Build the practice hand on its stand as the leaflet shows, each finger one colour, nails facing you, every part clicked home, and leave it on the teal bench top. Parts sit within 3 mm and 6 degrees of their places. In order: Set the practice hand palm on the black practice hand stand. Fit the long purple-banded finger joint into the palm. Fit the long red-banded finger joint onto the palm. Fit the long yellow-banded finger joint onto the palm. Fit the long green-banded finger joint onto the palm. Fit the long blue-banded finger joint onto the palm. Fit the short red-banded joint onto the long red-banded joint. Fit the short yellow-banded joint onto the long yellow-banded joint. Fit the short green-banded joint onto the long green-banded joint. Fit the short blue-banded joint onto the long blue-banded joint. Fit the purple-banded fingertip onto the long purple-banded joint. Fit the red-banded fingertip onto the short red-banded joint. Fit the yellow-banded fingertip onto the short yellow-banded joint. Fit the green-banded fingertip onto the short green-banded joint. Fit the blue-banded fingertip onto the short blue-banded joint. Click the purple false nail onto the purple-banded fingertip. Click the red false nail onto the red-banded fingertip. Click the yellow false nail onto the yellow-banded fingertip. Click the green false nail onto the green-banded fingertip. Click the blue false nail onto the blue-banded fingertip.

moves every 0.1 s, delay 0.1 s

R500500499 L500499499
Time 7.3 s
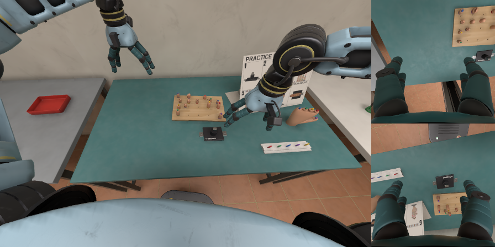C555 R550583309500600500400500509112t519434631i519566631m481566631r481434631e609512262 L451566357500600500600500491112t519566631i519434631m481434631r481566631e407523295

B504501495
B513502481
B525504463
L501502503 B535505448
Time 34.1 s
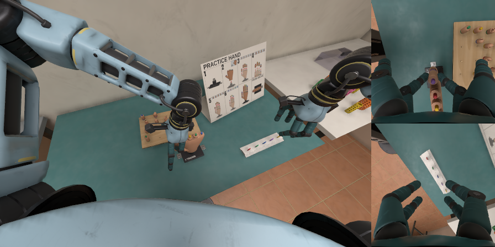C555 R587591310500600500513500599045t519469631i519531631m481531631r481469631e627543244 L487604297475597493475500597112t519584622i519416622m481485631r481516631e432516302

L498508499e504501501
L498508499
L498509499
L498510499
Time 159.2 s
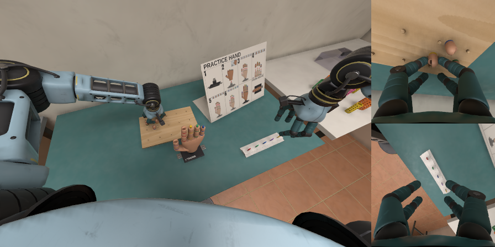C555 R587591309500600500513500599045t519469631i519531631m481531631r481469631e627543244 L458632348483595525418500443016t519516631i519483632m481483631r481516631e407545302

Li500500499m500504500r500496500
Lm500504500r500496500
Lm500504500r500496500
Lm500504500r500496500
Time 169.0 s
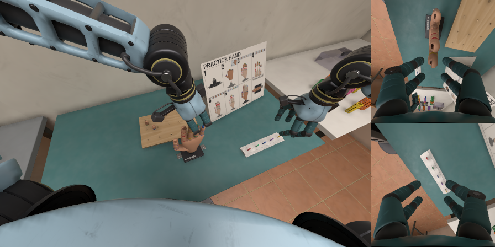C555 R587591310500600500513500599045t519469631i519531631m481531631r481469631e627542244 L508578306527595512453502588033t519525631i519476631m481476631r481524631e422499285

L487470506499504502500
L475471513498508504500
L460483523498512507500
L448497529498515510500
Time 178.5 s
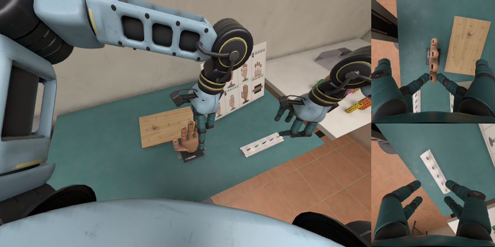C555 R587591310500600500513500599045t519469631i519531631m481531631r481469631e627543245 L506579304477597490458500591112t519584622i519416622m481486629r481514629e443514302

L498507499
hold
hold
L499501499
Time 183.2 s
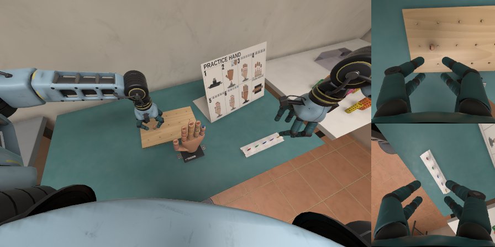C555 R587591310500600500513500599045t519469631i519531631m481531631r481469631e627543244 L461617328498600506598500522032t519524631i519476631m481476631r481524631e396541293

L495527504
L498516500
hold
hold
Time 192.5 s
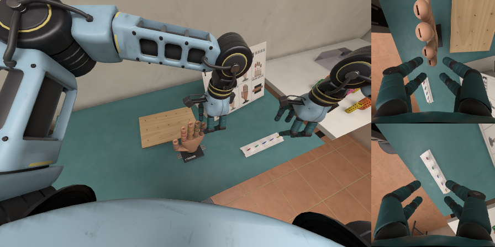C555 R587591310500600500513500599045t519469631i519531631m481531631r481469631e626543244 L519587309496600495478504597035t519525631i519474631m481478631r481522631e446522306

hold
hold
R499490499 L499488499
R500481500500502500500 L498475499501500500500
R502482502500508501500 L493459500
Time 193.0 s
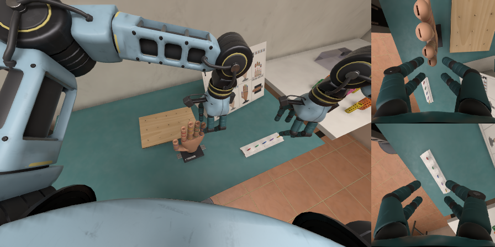C555 R587590309500600500513500599045t519469631i519531631m481531631r481469631e626542244 L519586309495600495478504597033t519524631i519475631m481476631r481524631e446522305

R504491505500515501500 L485453501501500500500
R507503508501525502500 L469457504502500500500
R509512511501532502500 L452470507502500500500
R510517511502537503500 L436486510502500500500
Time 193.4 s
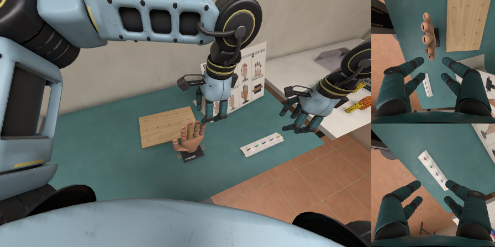C555 R589586312499600500529500596045t519469631i519531631m481531631r481469631e626542245 L515571310496600497478502597033t519524631i519475631m481476631r481524631e440516303

R510518511502539503500 L426499512501500499500
R510518509503540502500 L421510512
R511517508503540502500 L420517512500500500500e430521478
R511517507503539502500 L421523511500500500500e434525473
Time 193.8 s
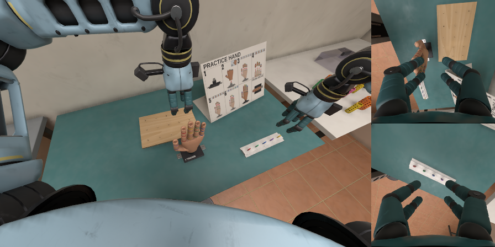C555 R593593316496600503570500572045t519469631i519531631m481531631r481469631e627544244 L491569314498600499478500598033t519524631i519475631m481476631r481524631e417518299

R511517506503539502500 L423526511e439528468
R511516505504540501500 L424527511500500500500e444532464
R511516505504540500500 L424528511500500500500e450533460
R510516504504540500500 L426527511500500500500
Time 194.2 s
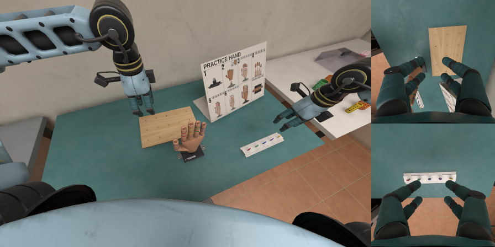C555 R597599319497600509595501530045t519469631i519531631m481531631r481469631e627545243 L464577319499600500478500598033t519524631i519475631m481476631r481524631e394528287

R510517503504539499500 L430526510500500500500
R510517502504540499500 L440523508
R511517501504540499500 L450520506
R511517501504540499500 L462516505
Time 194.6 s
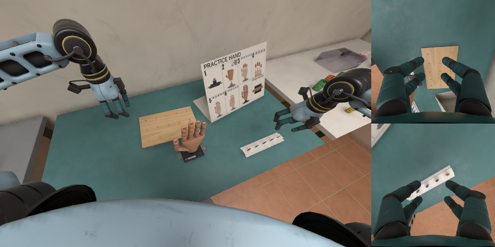C555 R601605321503599513598500481045t519469631i519531631m481531631r481469631e628547242 L439586323501600500478501598033t519524631i519475631m481476631r481524631e381539273

R510518500503539498500 L473512504
R509519500503539498500e499498509 L485507502e498504495
R508519500503538497500 L493503500e499500497
R507518499502535497500
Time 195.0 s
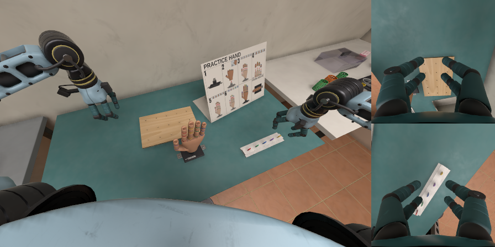C555 R605612321511598514578500437045t519469631i519531631m481531631r481469631e628548243 L428591324501600499478501598033t519524631i519475631m481476631r481524631e378543267

R506517499502531498500
R504516499501524498500
R503516499501518498500
R502517499501510499500e497499508
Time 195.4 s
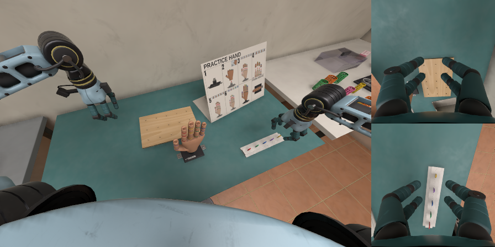C555 R608619321519598510547500412045t519469631i519531631m481531631r481469631e627548247 L428591324500600500478500598033t519524631i519475631m481476631r481524631e378543267

R501518499
R500513498500501500500
hold
hold
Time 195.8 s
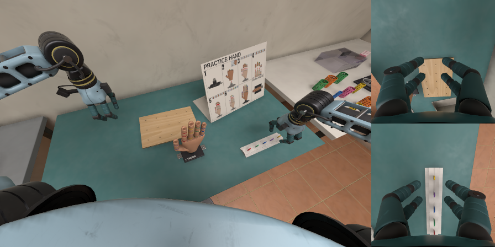C555 R608625321521598508539500408045t519469631i519531631m481531631r481469631e626548249 L428591324500600500478500598033t519524631i519475631m481476631r481524631e378543266

hold
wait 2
R501500500
hold
hold
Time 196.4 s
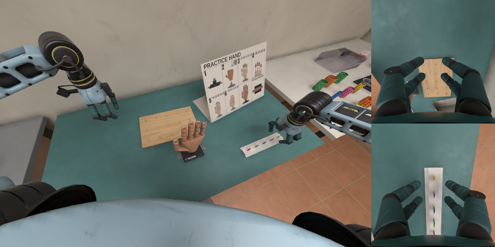C555 R608625321521597508539500408045t519469631i519531631m481531631r481469631e626548249 L428591324500600500478500598033t519524631i519475631m481476631r481524631e378543267

R500499499
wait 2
Rt500480500i500517500m500489500r500511500
Rt500481502i500513501
Rt500483502i500512501m500490500
Rt500488501i500507501
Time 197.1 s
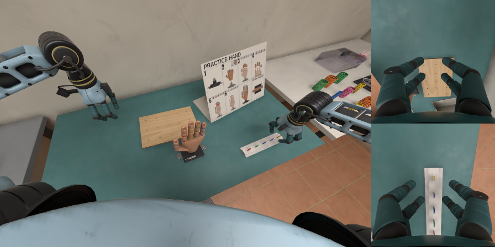C555 R608625321521597508539500408070t519455632i519541632m481524631r481476631e626548249 L428591324500600500478500598033t519524631i519475631m481476631r481524631e378543267

Rt500487500i500507501
Rt500487498i500507500
Rt500491498i500507500
Ri500507500
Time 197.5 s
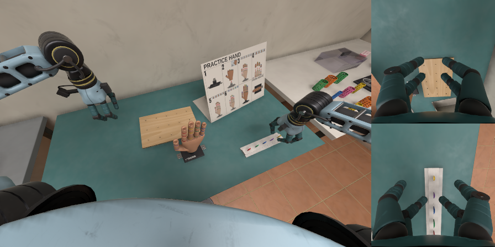C555 R608625321521597508539500408094t519439632i519549633m481520631r481480631e626548249 L428591324500600500478500598033t519524631i519475631m481476631r481524631e378543267

Ri500506500
Ri500506500
Ri500506499
Ri500506499
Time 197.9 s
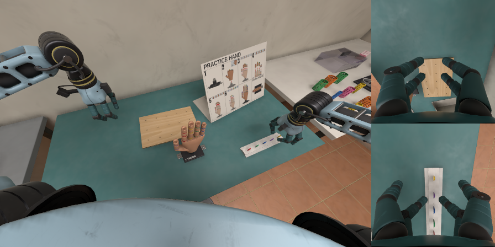C555 R608625321521597508539500408106t519435631i519557633m481520631r481480631e626548249 L428591324500600500478500598033t519524631i519475631m481476631r481524631e378543267

Ri500506499
R500501499i500505499
R500506497i500504499
R500512496
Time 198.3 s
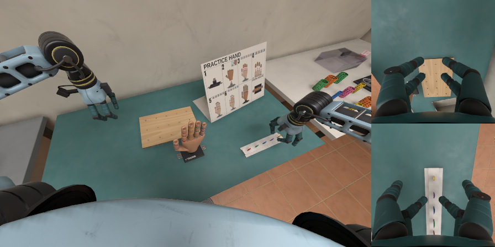C555 R608625321521597508539500408112t519435631i519564631m481520631r481480631e626548249 L428591324500600500478500598033t519524631i519475631m481476631r481524631e378543267

R500514496
R500512497
R500508498
hold
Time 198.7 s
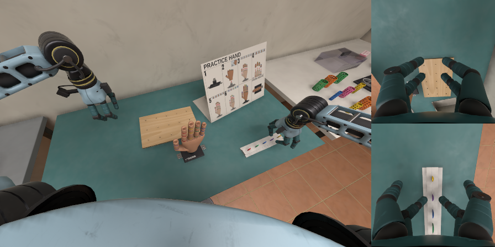C555 R608630320521597508539500408112t519435631i519566631m481520631r481480631e626549250 L428591324500600500478500598033t519524631i519475631m481476631r481524631e378543267

hold
hold
Rm500492500r500507500
Rm500490499r500510500
Rm500489499r500510499
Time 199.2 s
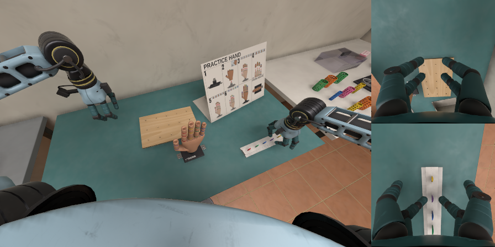C555 R608631320521598508539500408112t519435631i519566631m481518631r481481631e626549250 L428591324500600500478500598033t519524631i519475631m481476631r481524631e378543267

Rm500492499r500509499
hold
hold
Rm500496499r500506499
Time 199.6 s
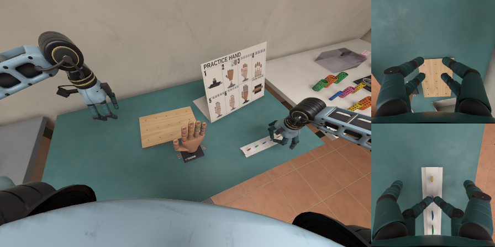C555 R608631320521598508539500408112t519435631i519566631m481508631r481491631e626549250 L428591324500600500478500598033t519524631i519475631m481476631r481524631e378543267

Rm500494498r500508498
Rm500493497r500509496
Rm500491496r500510495
Rm500490495r500511494
Rm500489495
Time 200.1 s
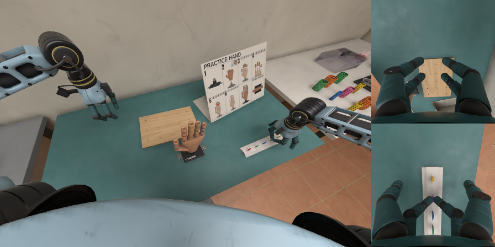C555 R608631320521598508539500408112t519435631i519566631m481508631r481493631e626549250 L428591324500600500478500598033t519524631i519475631m481476631r481524631e378543266

hold
R500499499
R500497499
R500495500
R500493500
R500493499
hold
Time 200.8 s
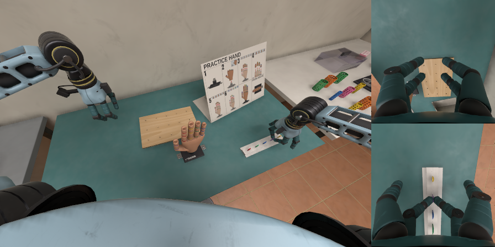C555 R609629320521597508539500408112t519435631i519566631m481508631r481493630e626549250 L428591324500600500478500598033t519524631i519475631m481476631r481524631e378543267

hold
hold
R499487499
R495473498
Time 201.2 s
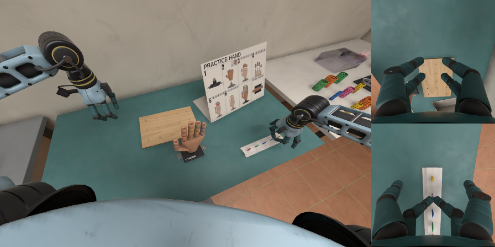C555 R609628320521597508539500408112t519435631i519566631m481508631r481493630e626549249 L428591324500600500478500598033t519524631i519475631m481476631r481524631e378543267

R481457495500501500500
R465449492
R449447489
R439449487e495482518
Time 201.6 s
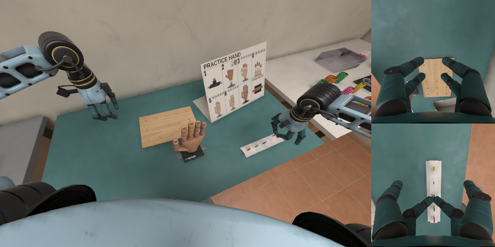C555 R601613318521597509538500408112t519435631i519566631m481508631r481493630e626547247 L428591324500600500478500598033t519524631i519475631m481476631r481524631e378543267

R433452485e490478528
R431453484e485472534
R430454483
R431454483
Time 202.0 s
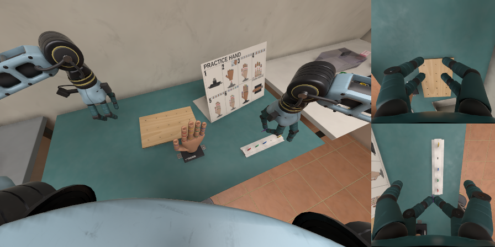C555 R577596313521597509538500408112t519434631i519566631m481508631r481493630e624540255 L428591324500600500478500598033t519524631i519475631m481476631r481524631e378543267

R431454483
R431454484
R430454484
R429456483e449462535
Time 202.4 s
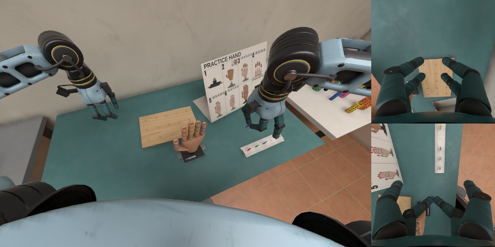C555 R553579308522597509538500408112t519434631i519566631m481508631r481493630e613528270 L428591324500600500478500598033t519524631i519475631m481476631r481524631e378543267

R426461482e443463531
R424466482
R422476481
R421485481
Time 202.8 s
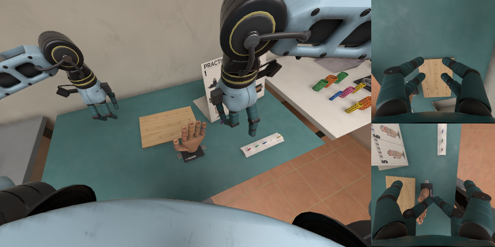C555 R527566302522597509538500408112t519434631i519566631m481508631r481493630e593515281 L428591324500600500478500598033t519524631i519475631m481476631r481524631e378543267

R426499482
R434512484500501502500
R448529487
R463543490
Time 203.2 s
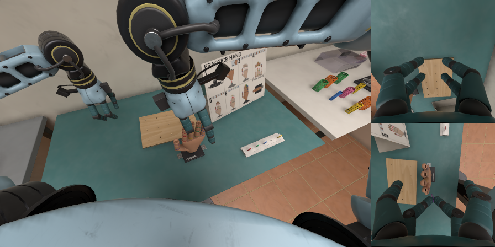C555 R502566296522597508538499407112t519434631i519566631m481508631r481493630e569510287 L428591324500600500478500598033t519524631i519475631m481476631r481524631e379543267

R479550494
R491550496
R497541498
R500531498
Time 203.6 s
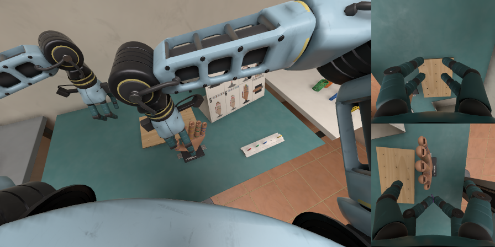C555 R495583294521597508537499407112t519434631i519566631m481508631r481493630e559515291 L428591324500600500478500598033t519524631i519475631m481476631r481524631e379543267

R500517499
hold
R501502499
hold
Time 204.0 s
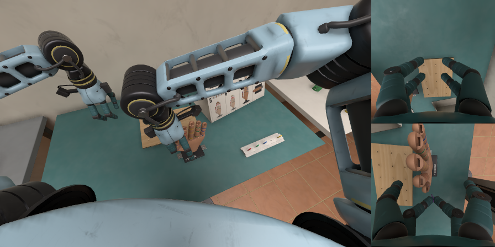C555 R494589294521597508538500407112t519434631i519566631m481508631r481493630e557518293 L428591324500600500478500598033t519524631i519475631m481476631r481524631e379543267

hold
R501499499
hold
hold
R502499499
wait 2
